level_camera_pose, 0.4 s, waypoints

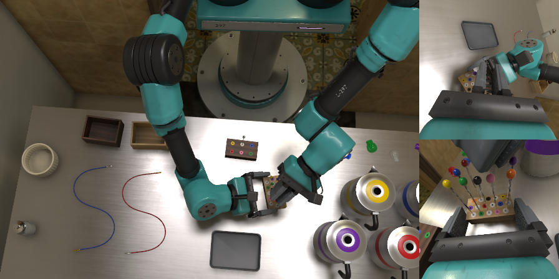R 149 1196 181, 93 34 15, 16 0 -99, 90. L 165 1102 160, -62 56 -55, -78 -38 49, 14. Camera 1230, -1 96 27, 100 1 0
R537799295593534515516500401090 L541776290438556445422462549014

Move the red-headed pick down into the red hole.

R537799295593534515516500401082 L547772295434556451426462556014
